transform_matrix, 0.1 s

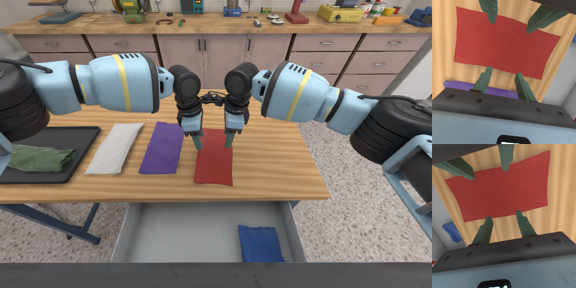R 564 -41 942, 0 12 -99, 100 -1 0, 50. L 557 54 939, -1 -13 -99, -100 1 1, 50. Base. Head 0 49. Camera 170 0 1355, 66 0 -75, 0 -100 0
right matrix: 0.007 1.000 -0.002 0.564 0.993 -0.007 0.122 -0.041 0.122 -0.003 -0.993 0.942; gripper: 0.050
left matrix: -0.010 -1.000 -0.007 0.557 -0.991 0.011 -0.130 0.054 0.130 0.006 -0.991 0.939; gripper: 0.050
base: 0.000 0.000 0.000
head: -0.001 0.849

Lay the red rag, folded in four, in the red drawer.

right matrix: 0.008 1.000 -0.001 0.563 0.993 -0.008 0.121 -0.041 0.121 -0.002 -0.993 0.938
left matrix: -0.010 -1.000 -0.006 0.557 -0.991 0.011 -0.130 0.054 0.130 0.004 -0.991 0.935
